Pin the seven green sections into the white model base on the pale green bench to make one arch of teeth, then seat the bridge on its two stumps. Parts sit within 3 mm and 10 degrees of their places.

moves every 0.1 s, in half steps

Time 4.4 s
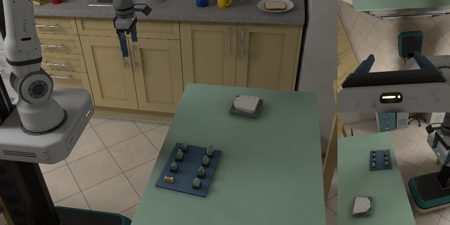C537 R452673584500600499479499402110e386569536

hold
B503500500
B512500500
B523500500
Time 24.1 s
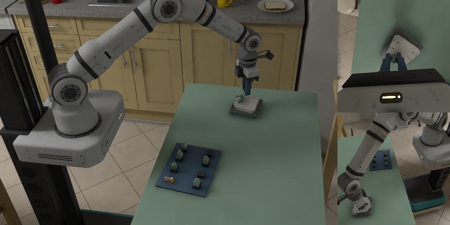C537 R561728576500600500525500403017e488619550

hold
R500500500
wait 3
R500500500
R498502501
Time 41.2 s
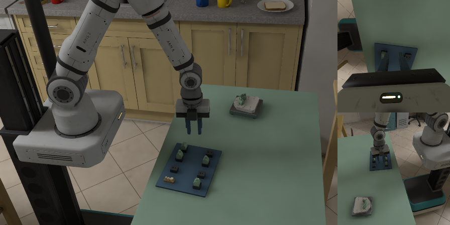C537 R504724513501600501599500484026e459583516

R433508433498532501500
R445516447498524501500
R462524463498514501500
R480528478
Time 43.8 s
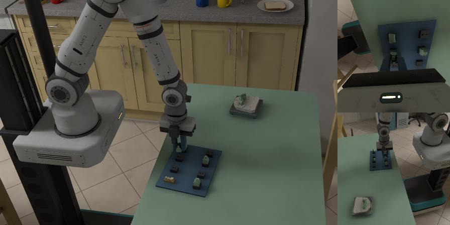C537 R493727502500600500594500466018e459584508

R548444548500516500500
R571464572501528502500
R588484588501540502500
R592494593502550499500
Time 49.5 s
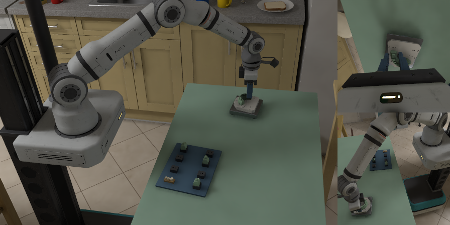C537 R564729575500600500483500401026e490622549

R460458464500494500500
R435472441500480500500
R417486423500466500500
R404496414500452500500
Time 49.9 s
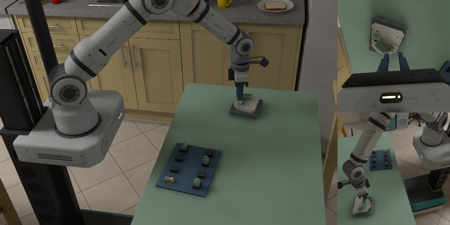C537 R550724562500600500501500400026e482608543

R402498410500444500500
R403500412499440498500
R403500412497440499500
R403500412498440501500
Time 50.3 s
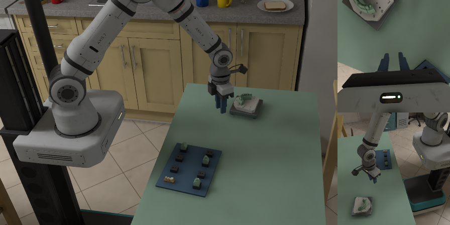C537 R530724544501600500542500409026e473594533

R403498412498438501500
R403500412498438501500
R403500412498440501500
R409502415498440501500
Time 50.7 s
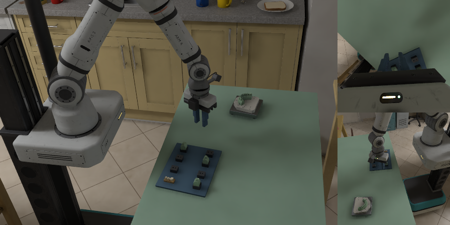C537 R510724525501600501577500436026e464586524

R417502423498440501500
R431508436498450501500
R445518451498464501500
R466524468498478501500
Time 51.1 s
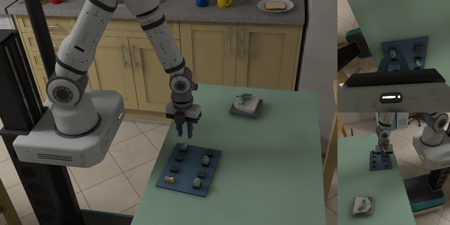C537 R497726513500600500593500464026e459582516

R482528482
R492520493
hold
R500500500
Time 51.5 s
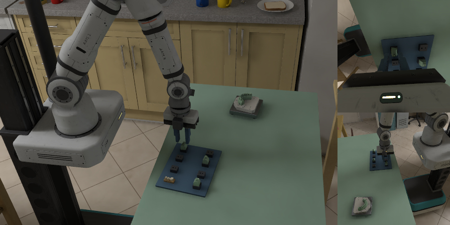C537 R495730511500600500594500466026e461584515

hold
hold
hold
R500516500
R502532499
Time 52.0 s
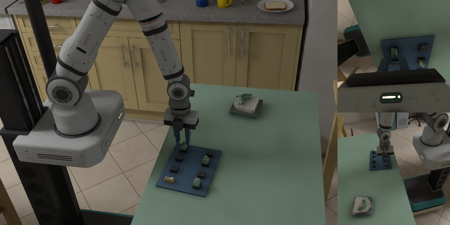C537 R495732511500600500594500466026e462585515

R503536501
R502528499
R498514501
hold
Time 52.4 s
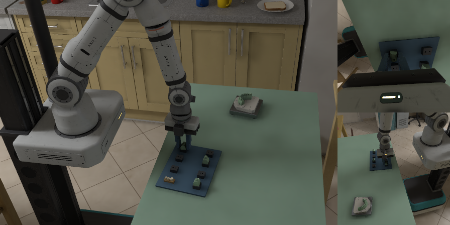C537 R496737511500600500594500466026e468589514

R500500500
hold
R500500500500500500474
hold
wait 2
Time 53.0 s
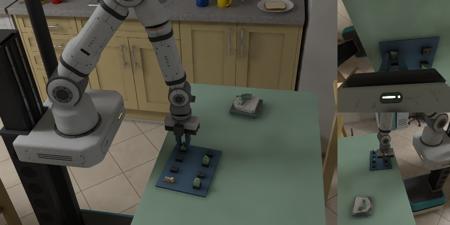C537 R496737511500600500594500466018e468589514

hold
hold
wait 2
R500482500
R500464500
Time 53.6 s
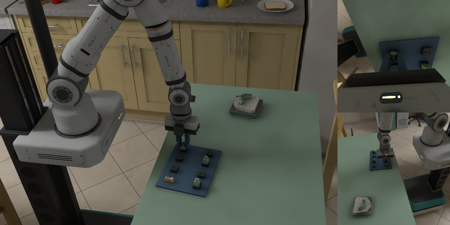C537 R496736511500600500594500466018e467588514

R505444506500498500500
R516436514500494500500
R544442534500484500500
R569458555500470500500
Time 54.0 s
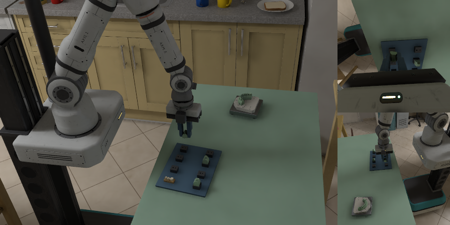C537 R500724515500600500596500470018e458582517

R587478568500456500500
R594492574500448500500
R595498576502444499500
R596500577502442499500
